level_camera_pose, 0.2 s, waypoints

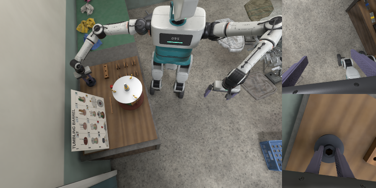R -566 1109 630, 0 100 1, 89 0 45, 33. L 407 923 364, 0 100 0, -98 0 18, 128. Base. Camera 1163, -9 91 40, 100 10 0
R358777408500600501589500545033 L602731341500600500402500518128 B500500500

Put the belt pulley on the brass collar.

R363768406500600500589500546023
